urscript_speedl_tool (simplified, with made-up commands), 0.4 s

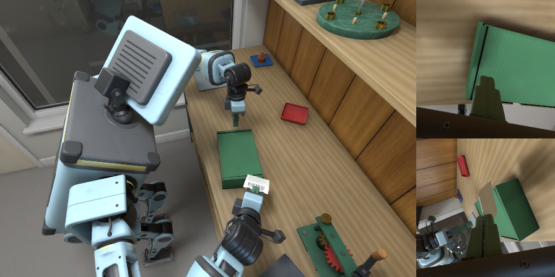R 116 646 321, 30 47 83, -17 88 -44, 0. L 82 680 637, 1 99 -15, 7 -15 -99, 0. Base. Camera 816, -3 77 64, 100 4 0

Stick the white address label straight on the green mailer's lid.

right: speedl(in_tool([-0.115, -0.087, 0.206, 0.20, -0.54, -0.26]), a=5)
right: rq_move(255)
left: speedl(in_tool([0.000, 0.000, 0.000, 0.00, 0.00, 0.00]), a=5)
left: rq_move(254)
set_base([0.000, 0.000, 0.000])
